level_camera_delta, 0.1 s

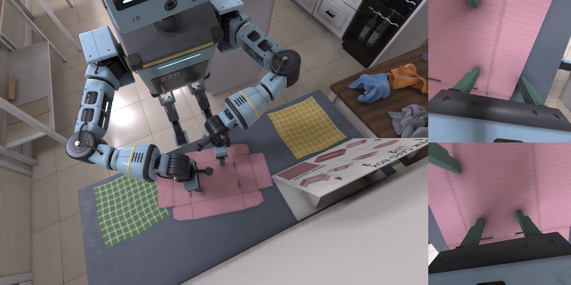R -113 802 227, 20 98 4, 20 0 -98, 70. L -22 804 348, 2 100 -4, -18 5 98, 84. Base. Camera 819, -5 89 45, 100 6 0

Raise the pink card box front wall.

R500505501501499500501 L500500498499500500499 B500500500
